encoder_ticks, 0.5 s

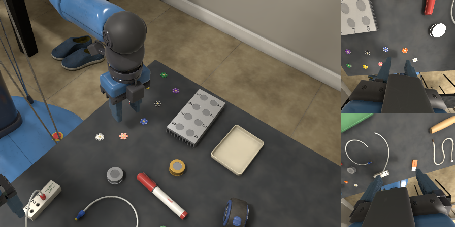R joints -1 33 81 0 -114 1, 614 -204 156, 0 0 -100, 0 -100 0, 94. L joints -9 16 92 0 -108 3, 523 148 69, 0 1 -100, -11 -99 -1, 40. Torso joints 703. Camera 893 -164 678, -38 49 -78, 71 70 10
2034,2425,2968,2048,751,2062,94,1947,2230,3096,2044,816,2078,40,703

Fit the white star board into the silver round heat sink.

2034,2425,2968,2048,751,2062,94,1852,2222,3036,2046,884,2115,28,703
